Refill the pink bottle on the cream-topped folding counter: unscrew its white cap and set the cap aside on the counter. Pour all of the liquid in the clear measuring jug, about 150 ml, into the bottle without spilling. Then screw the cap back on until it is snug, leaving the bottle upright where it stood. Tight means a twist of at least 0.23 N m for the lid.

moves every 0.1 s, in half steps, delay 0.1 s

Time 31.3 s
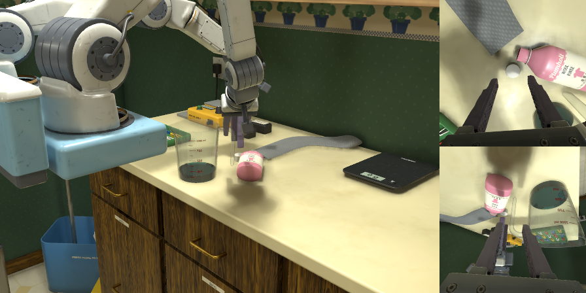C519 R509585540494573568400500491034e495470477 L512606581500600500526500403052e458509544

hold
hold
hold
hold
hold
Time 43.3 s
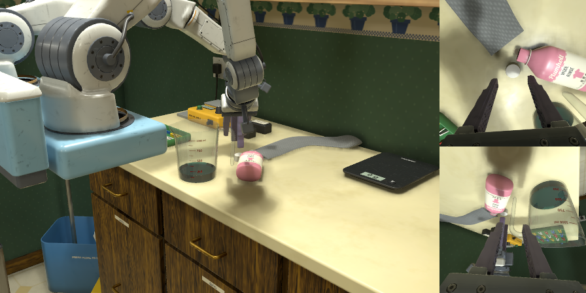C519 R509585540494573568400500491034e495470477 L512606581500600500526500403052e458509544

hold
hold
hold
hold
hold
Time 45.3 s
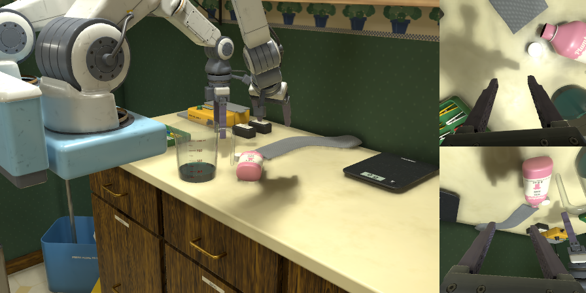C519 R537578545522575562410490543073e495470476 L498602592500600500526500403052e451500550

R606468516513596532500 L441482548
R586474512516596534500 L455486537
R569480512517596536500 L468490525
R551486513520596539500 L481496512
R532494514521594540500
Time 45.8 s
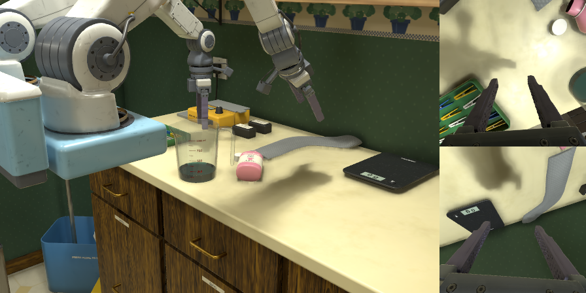C519 R559572549543578545467467588080e496473479 L486598602500600500526500403052e444495556

R511502514521594540500
R490510515520592542500
R468518519519592543500
R448522521518592546500
R427530522514592547500
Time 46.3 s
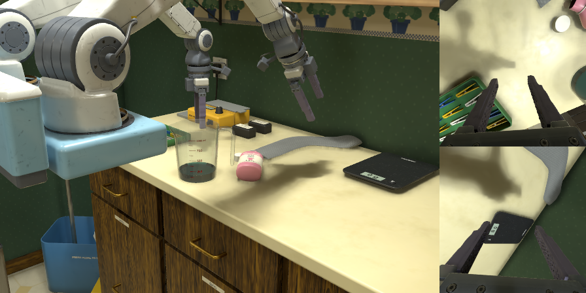C519 R560573552542587526544455578080e495481485 L484598602500600500526500403052e443495556

R410532521510590548500
R392536522504588548500
R382536520500584547500
R376538520496578545500
R382538515492568541500
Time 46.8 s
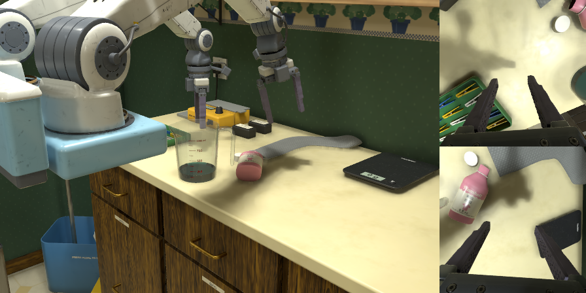C519 R540580557521597509595478524080e491491493 L485598602500600500526500403052e443495556

R405546510492550532500
R432556506492534521500
R465566503497518511500
R486568502
R497556503
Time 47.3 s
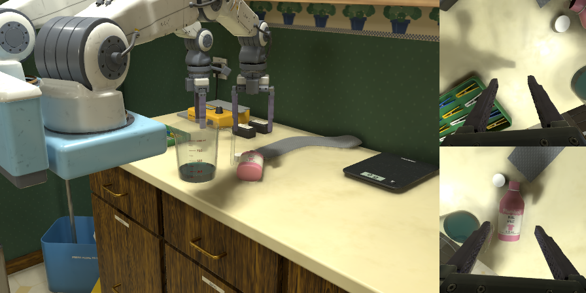C519 R521592560500600500599500487080e488503499 L485598602500600500526500403052e443495556

R500540500 L500498500
R500522500
hold
hold
L500500500
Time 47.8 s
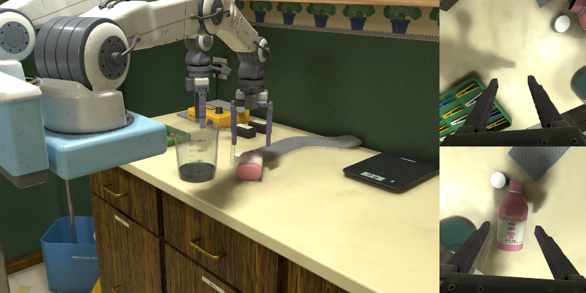C519 R520600560500600500599501487080e489509499 L484598602500600500526500403052e443495556

hold
hold
hold
hold
hold
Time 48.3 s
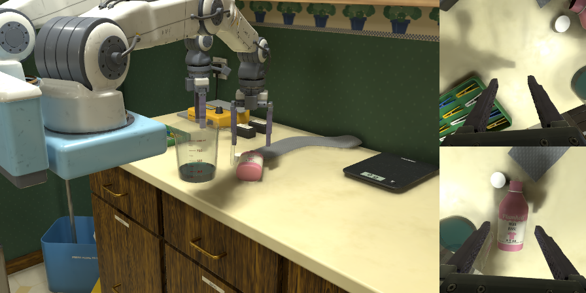C519 R520600560500600500599500487080e489509499 L484598602500600500526500403052e443495556

hold
hold
hold
hold
hold
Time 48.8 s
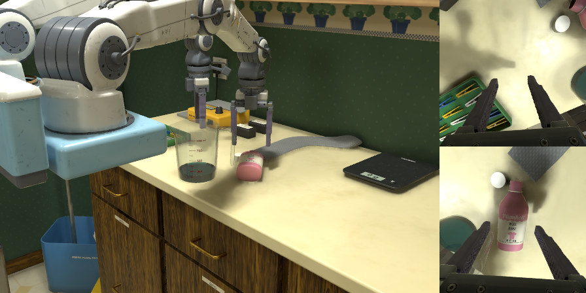C519 R520600560500600500599500487080e489508499 L484598602500600500526500403052e443495556

hold
hold
hold
hold
hold
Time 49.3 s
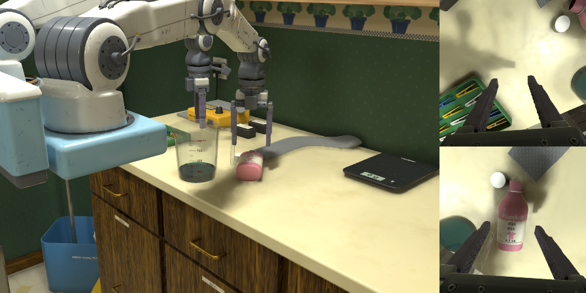C519 R520600560500600500599500487080e489508499 L484598602500600500526500403052e443495556

hold
hold
hold
hold
hold
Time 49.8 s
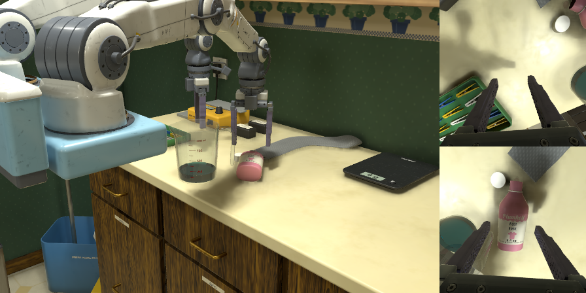C519 R520600560500600500599500487080e489508499 L484598602500600500526500403052e443495556

hold
hold
hold
hold
hold
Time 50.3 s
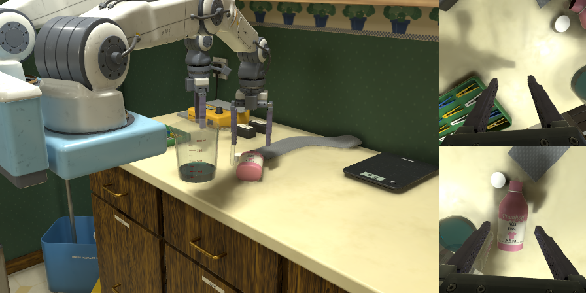C519 R520600560500600500599500487080e489508499 L484598602500600500526500403052e443495556

hold
hold
hold
hold
hold
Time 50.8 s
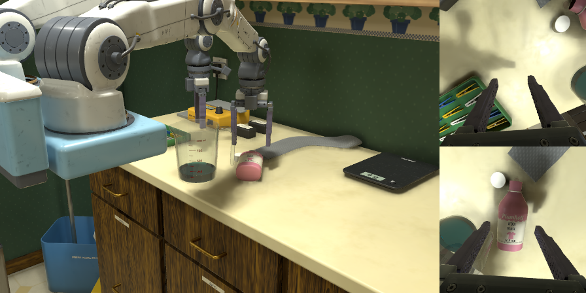C519 R520600560500600500599500487080e489508499 L484598602500600500526500403052e443495556

hold
hold
R500508500
R500518500
R499534499499500499500
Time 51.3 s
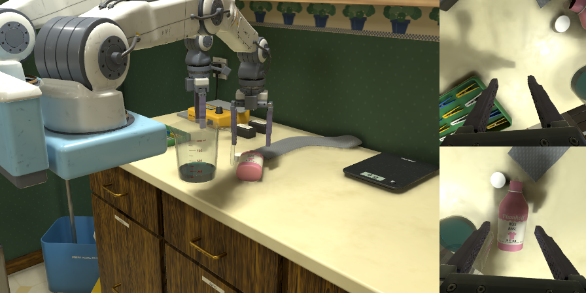C519 R520600560500600500599500487080e489509500 L484598602500600500526500403052e443495556

R499544499
R499552499
R500556500
R500552500
R500546500
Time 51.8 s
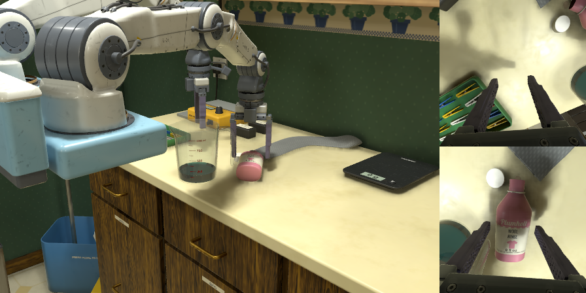C519 R520610560500600500599500487080e489517500 L484598602500600500526500403052e443495556

R500536500
R500526500500500500494
hold
R500504500500500500494
hold
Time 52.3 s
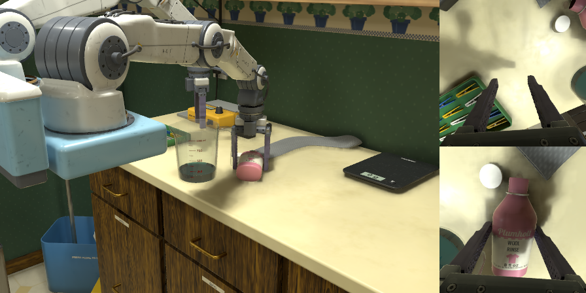C519 R520618560500600500599500487074e489525500 L484598602500600500526500403052e443495556

R500500500500500500494
hold
R500500500500500500494
hold
R500498500
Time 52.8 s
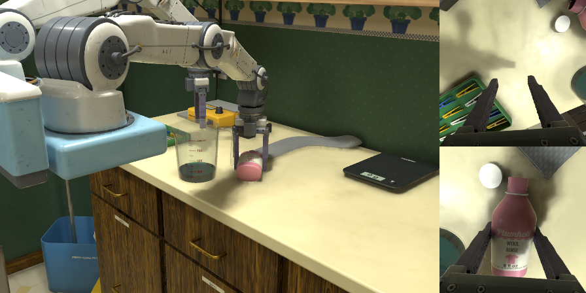C519 R520618560500600499599500487065e489525500 L484598602500600500526500403052e443495556

R503494500504500499500
R506488500508500500500
R513478499516498499500
R521468496523494498500
R531458492531488498500
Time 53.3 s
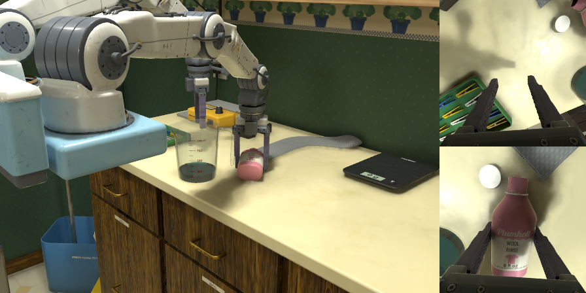C519 R521616560500600504599500487065e490519500 L484598602500600500526500403052e443495556

R536454488537484498500
R536458486537482498500
R529464484535482497500
R519472482533484500500
R512478481531484501500
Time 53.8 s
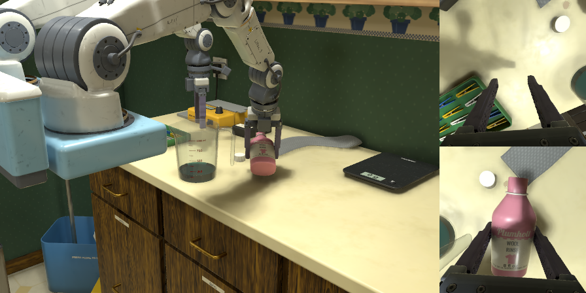C519 R528607558500595530600501499065e496498493 L484598602500600500526500403052e443495556

R508482482530484502500
R505484482530484502500
R505482482532484502500
R503480480537484504500
R505476479542480507500
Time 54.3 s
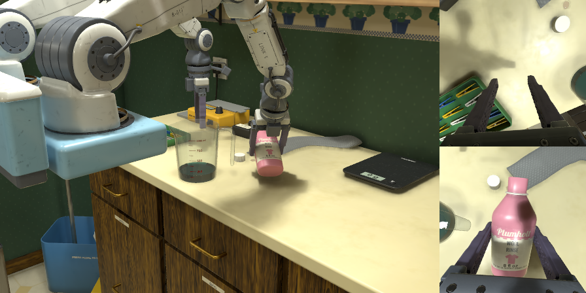C519 R530603553494585552599501510065e502492485 L484598602500600500526500403052e443495556

R506474478545478507500
R506472475546478508500
R505472473546478511500
R502476473546478514500
R502480473546476514500
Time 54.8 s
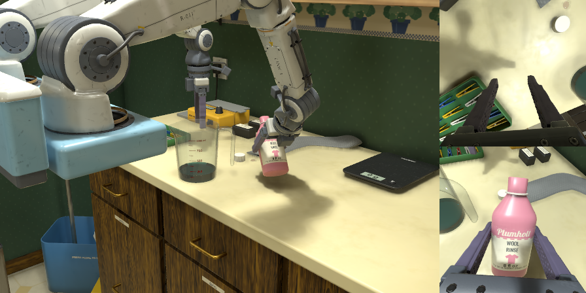C519 R531598548479563575597501526065e513496476 L484598602500600500526500403052e443495556

R497488473545476516500
R494494473543476517500
R492500474542476521500
R492500474540474522500
R494500473539476521500
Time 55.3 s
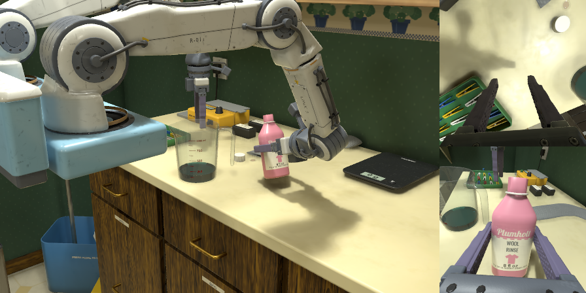C519 R530595542459531586590500543065e522514468 L484598602500600500526500403052e443495556

R492500474536478521500
R494500479528484518500
R495500486519488512500
R497498491511494506500
hold
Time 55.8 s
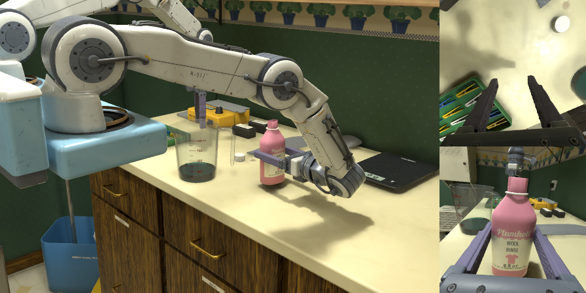C519 R529596537443503582582500557065e523538463 L485598602500600500526500403052e443495556

hold
hold
hold
hold
hold
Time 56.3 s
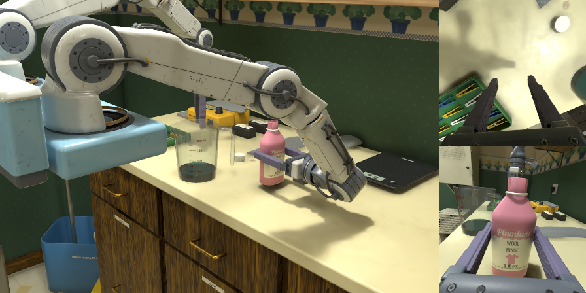C519 R529596537442500582582500558065e522540463 L485598602500600500526500403052e443495556

hold
hold
hold
R500506500
R500514500
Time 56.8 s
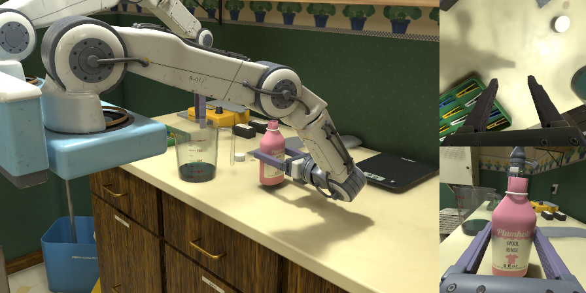C519 R529596537442501582582500558065e522540463 L484598602500600500526500403052e443495556

R500518500
R500516500
R500512500
R500508500
hold
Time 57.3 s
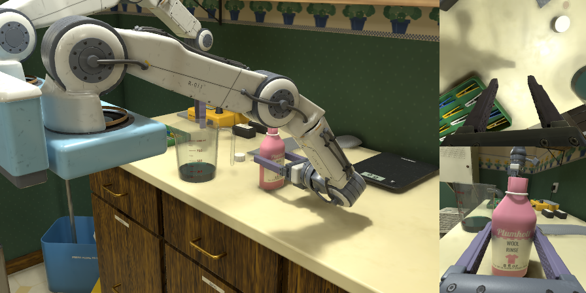C519 R529599537442501582582500558065e521545462 L484598602500600500526500403052e443495556

R500502500500500500515
hold
hold
hold
hold
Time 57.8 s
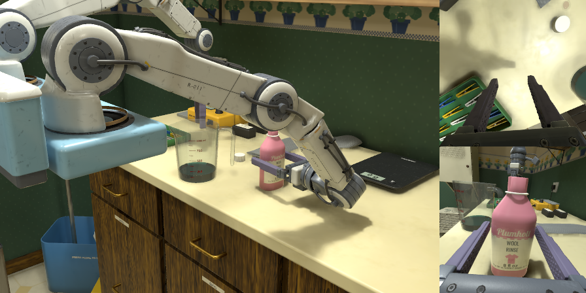C519 R529599537442500582582500558080e521546462 L484598602500600500526500403052e443495556

hold
R506494492
R513484482
R525472465
R533462453
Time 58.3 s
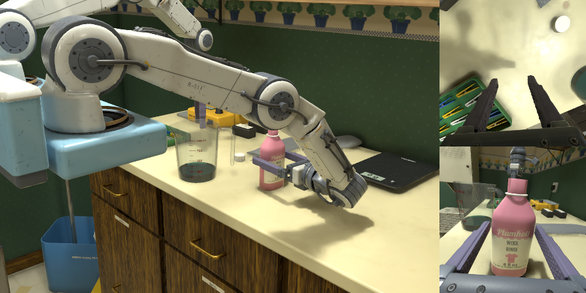C519 R530598535442500582582500558080e521545461 L484598602500600500526500403052e443495556

R540454443
R540452440497498497500
R536458444488492487500
R528470449478486474500
R517486457462476456500
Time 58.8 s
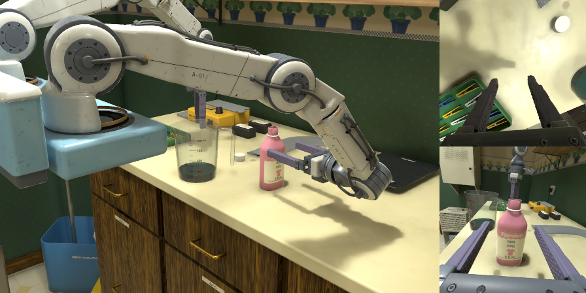C519 R538589524441504581581499559080e527534455 L484598602500600500526500403052e443495556

R507498458449470440500
R500506459441464429500
R494508453441462423494
R490506449446462419500
R486500447450460415494
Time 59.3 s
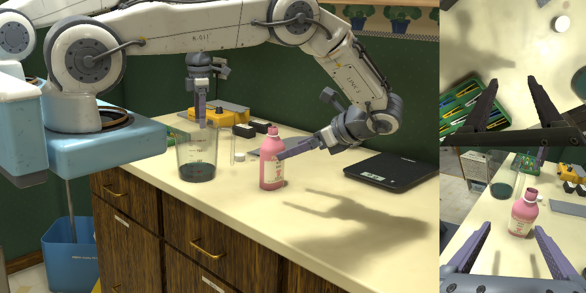C519 R539589514440557556563492577074e526505458 L484598602500600500526500403052e443495556

R478492447457454414500
R473488451466450414494
R466486458477444414500
R461484468486438418494
R455480484497430423500
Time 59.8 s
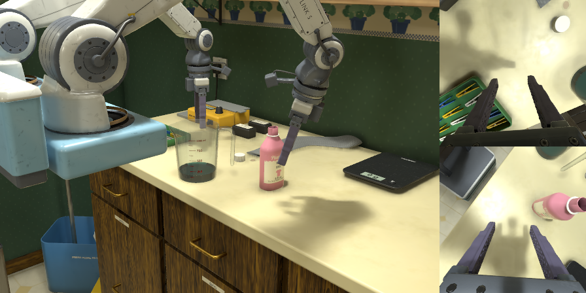C519 R534587503481597517525488596062e506471465 L484598602500600500526500403052e443495556

R453478500506426431494
R459480511511438451500
R467486517511454468494
R481492515506472483500
R490496507503484492494
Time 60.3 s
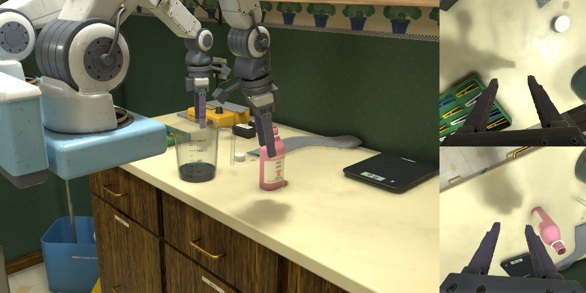C519 R525583502520596521471486595044e489457465 L484598602500600500526500403052e443495556

R497498503
R500500500500498500496
hold
hold
R503500503503494494500
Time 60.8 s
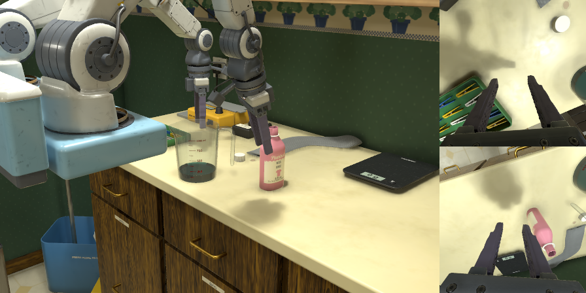C519 R524583503522595523464486592034e488456466 L484598602500600500526500403052e443495556

R504498510506488486500
R498496521513472476500
R490492534518456472500
R477494546521438469500
R466496554521424472500
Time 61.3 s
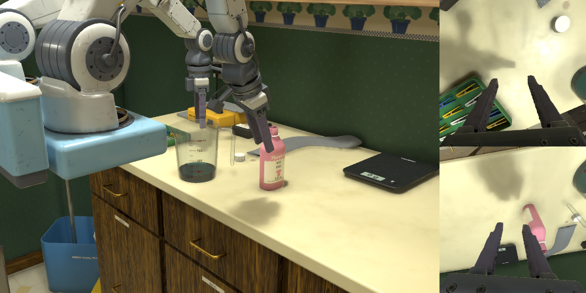C519 R524582507529590533449486585034e487456466 L484598602500600500526500403052e443495556

R454498559521416472500
R447500563522410474500
R446500571526410475500
R448500573528414477500
R458504572527426482500
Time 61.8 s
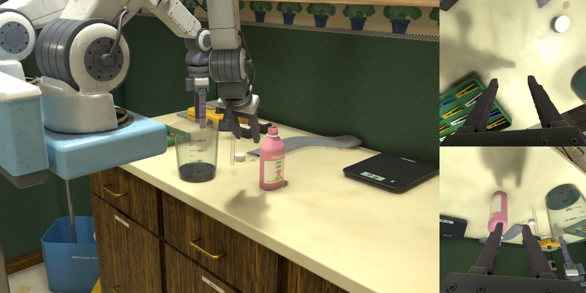C519 R515582520516577562407492534034e492461469 L484598602500600500526500403052e443495556

R467510567523442487500
R480518560516464491500
R491522552509480495500
R499522540
R503518527
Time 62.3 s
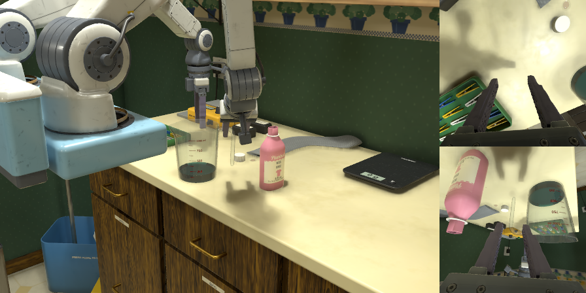C519 R508584535495565576400500494034e499472474 L484598602500600500526500403052e443495556

hold
hold
hold
R500500500
hold
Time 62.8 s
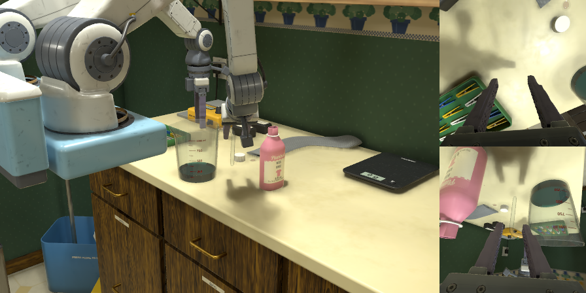C519 R509587538494565576400500493034e499474477 L484598602500600500526500403052e443495556

R499502501
R498506510
R497514520
R498526535
R497536549503498500500
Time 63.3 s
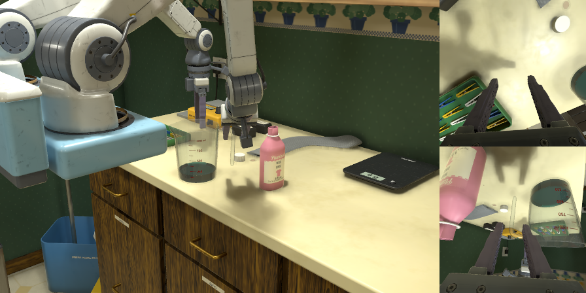C519 R508588540494565576400500493034e499475478 L484598602500600500526500403052e443495556

R495542559
R494544561
R494542555
R496540548
R496532537
